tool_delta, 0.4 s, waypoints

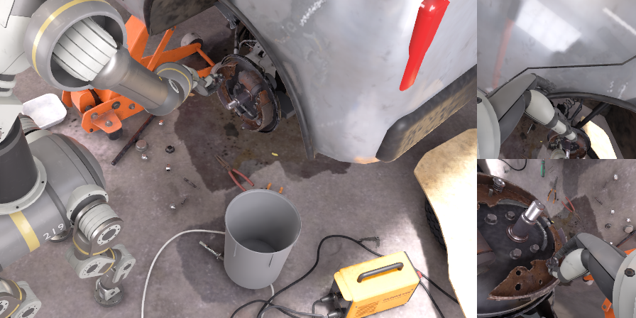R -1 1408 1401, 72 8 68, 1 99 -13, 2, tips 12 31 103, 13 52 104, 6 38 53, -8 35 47, -19 35 43. L -267 1065 1418, 94 26 -24, -24 -3 -97, 81, tips 13 10 103, 18 -89 104, 3 -89 105, -11 -90 102, -24 -88 86. Camera 1915, 3 79 61, 100 -4 0

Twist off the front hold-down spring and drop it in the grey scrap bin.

R502500496495493454498t503512496i502487495m500499502r500499501l500500500 L500500500500500501500
